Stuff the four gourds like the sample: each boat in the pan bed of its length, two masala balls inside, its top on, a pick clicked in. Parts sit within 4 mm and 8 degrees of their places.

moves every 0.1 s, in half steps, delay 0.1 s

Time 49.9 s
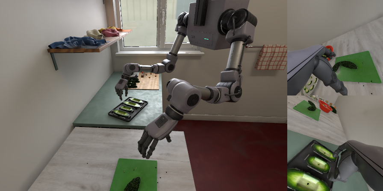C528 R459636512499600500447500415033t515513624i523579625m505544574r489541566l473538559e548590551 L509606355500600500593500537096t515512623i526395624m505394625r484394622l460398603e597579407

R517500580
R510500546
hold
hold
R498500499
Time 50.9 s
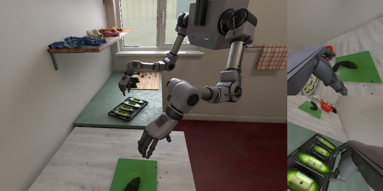C528 R461636523500600499447499415033t515513624i523579625m505544574r489541566l473538559e550591564 L509606356500600500593500537096t515512623i526395624m505394625r484394622l460398603e597579409

B479470500
B473461500
B468454500
B464449500
B462446500
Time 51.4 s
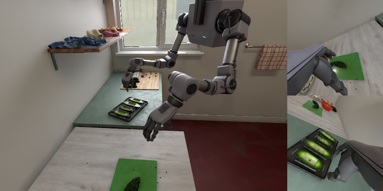C528 R467636548500600500447500415033t515513624i523579625m505544574r489541566l473538559e556591588 L515606381500600500593500537096t515512623i526395624m505394625r484394622l460398603e602579433

B461445500
B463447500
B465451500
B468455500
B473462499
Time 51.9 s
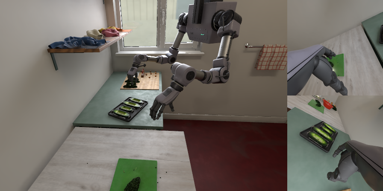C528 R475636581500600500447500415033t515513624i523579625m505544574r489541566l473538559e564591620 L523606414500600500593500537096t515512623i526395624m505394625r484394622l460398603e610579466

B480470499
B486480500
B494491501
hold
hold
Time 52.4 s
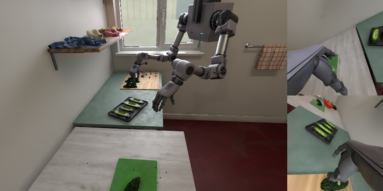C528 R477636592500600500447500415033t515513624i523579625m505544574r489541566l473538559e566591631 L525606424500600500593500538096t515512623i526395624m505394625r484394622l460398603e612579477

R498500499
hold
hold
hold
R507502523t500503500i500497500
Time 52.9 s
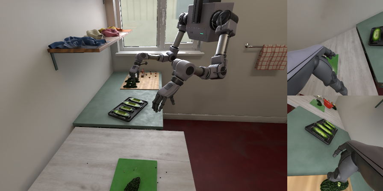C528 R477636591500600500447500415033t515513624i523579625m505544574r489541566l473538559e566591631 L525606424500600500593500537096t515512623i526395624m505394625r484394622l460398603e612579476

R515504549500502500500t500505500i500495500
R523504570502510504500
R527504579505522508500t500504500i500495500
R534508594508530510500t500504500i500496500
R538510610512536512500t500501500i500499500
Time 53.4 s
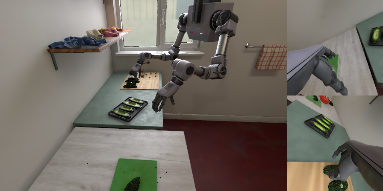C528 R483637609496600503436500423023t515519624i523572626m505544574r489541566l473538559e576591648 L525606424500600500593500537096t515512623i526395624m505394625r484394622l460398603e612579476

R541510621513540513500t500506499i499494499m500500499r500500499l500500499
R539508620513540513500t500502500i500499500m500500501r500499500l500500501
R539508617514538511500t500505499i500496499m500500499r500500499l500500499
R538508619517538510500t500499500i500502500m500500501r500500501l500500501
R538510619517538510500
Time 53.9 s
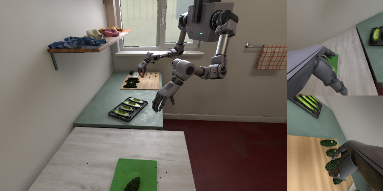C528 R493639641489598519413500450017t515524624i522569625m505544574r489540566l473538559e594582672 L525606424500600500593500537096t515512623i526395624m505394625r484394622l460398603e612579476

R538510619518540509500
R538510619517540506500i500501501
R537510621518540504500
R536510618518538504500
R536510618520540503500
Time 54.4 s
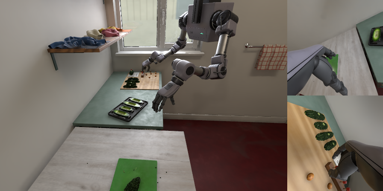C528 R503642673494593536401500483020t515522624i523571626m505544575r489540567l473538560e601568688 L525606424500600500593500537096t515512623i526395624m505394625r484394622l460398603e612579476

R535512620520540503500
R533514619519540500500
R535518620519540500500
R534524614520538498500
R530532598516534496500
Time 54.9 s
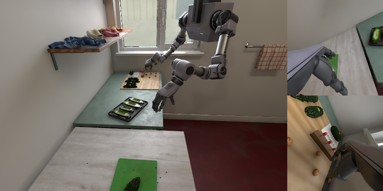C528 R512645705509586551402500518020t515522624i523571626m505544575r489540567l473538560e600562694 L525606424500600500593500537096t515512623i526395624m505394625r484394622l460398603e612579476

R525540578514530497500
R516542554509522496500
R509536527505512499500
R504522509503504499500
hold
